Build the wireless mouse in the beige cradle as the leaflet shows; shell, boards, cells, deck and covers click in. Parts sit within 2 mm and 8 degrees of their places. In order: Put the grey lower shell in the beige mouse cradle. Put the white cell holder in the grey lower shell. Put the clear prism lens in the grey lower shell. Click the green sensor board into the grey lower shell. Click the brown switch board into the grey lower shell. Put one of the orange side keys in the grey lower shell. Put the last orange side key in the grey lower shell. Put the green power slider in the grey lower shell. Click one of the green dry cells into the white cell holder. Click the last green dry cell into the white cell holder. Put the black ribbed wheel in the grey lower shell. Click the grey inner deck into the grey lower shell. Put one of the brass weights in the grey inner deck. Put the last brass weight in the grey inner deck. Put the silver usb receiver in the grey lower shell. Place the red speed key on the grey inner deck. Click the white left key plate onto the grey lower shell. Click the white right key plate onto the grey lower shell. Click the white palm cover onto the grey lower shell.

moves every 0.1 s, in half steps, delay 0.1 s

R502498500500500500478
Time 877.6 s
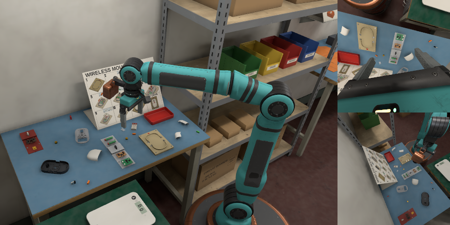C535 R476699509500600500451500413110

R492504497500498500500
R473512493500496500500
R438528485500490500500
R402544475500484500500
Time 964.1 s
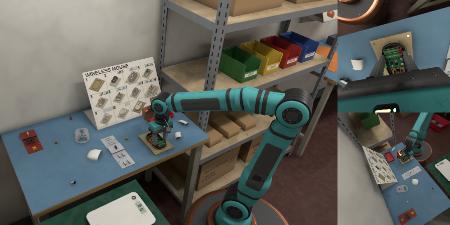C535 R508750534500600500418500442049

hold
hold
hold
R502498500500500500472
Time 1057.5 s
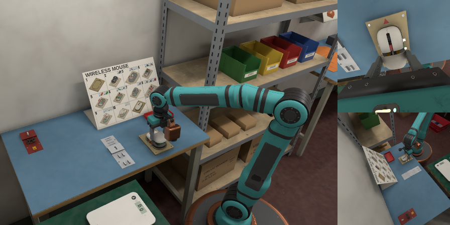C535 R506744537500600500582500557064

hold
hold
hold
R502508500
R502518500
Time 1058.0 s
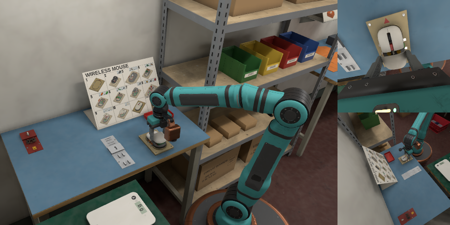C535 R506744537500600500582500557065

R502526500
R502524500
R502518500
R502512500
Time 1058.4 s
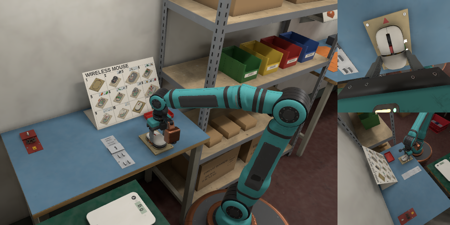C535 R506749537500600500582500557065

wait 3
R500506500
R500512500
R502518500
R502524500502500502500
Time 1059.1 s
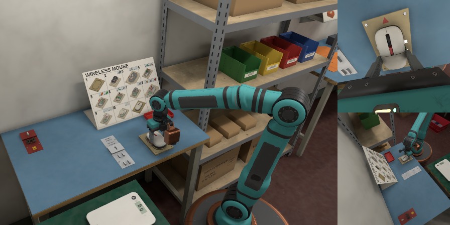C535 R506749537500600499582500557065

hold
hold
R502514500
R502508500
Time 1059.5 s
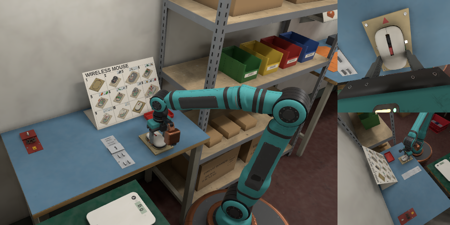C535 R506750537499600500582500557065

R502502500
R502496500
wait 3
R502496500500500498510
R502496500500500498507
hold
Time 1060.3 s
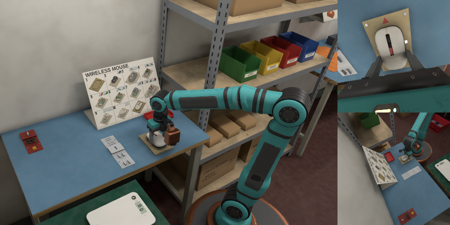C535 R506749537500600500582500557073

hold
R502490498
R502474498
R502452498
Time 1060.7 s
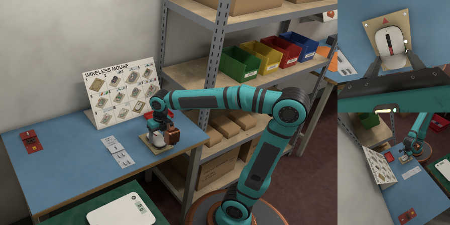C535 R506748537500600500582500557072

R506432497
R513416494
R529404487
R540402481
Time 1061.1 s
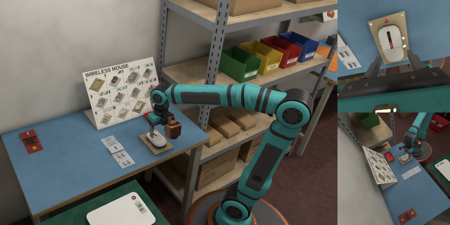C535 R507736536500600500582500557072

R546410477
R540430479
R529452487
R517474492
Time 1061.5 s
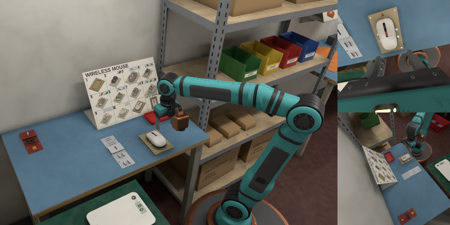C535 R514723533500600500582500557072

R508488497
hold
hold
hold
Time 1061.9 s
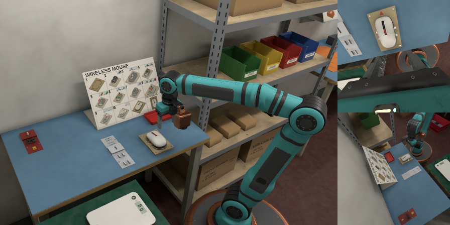C535 R515722532500600500582500557072

hold
hold
hold
hold
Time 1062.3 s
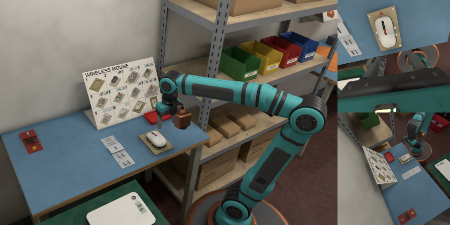C535 R515722532500600500582500557072

hold
hold
hold
hold
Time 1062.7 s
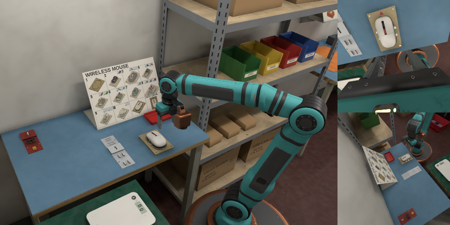C535 R515722532500600500582500557072

done
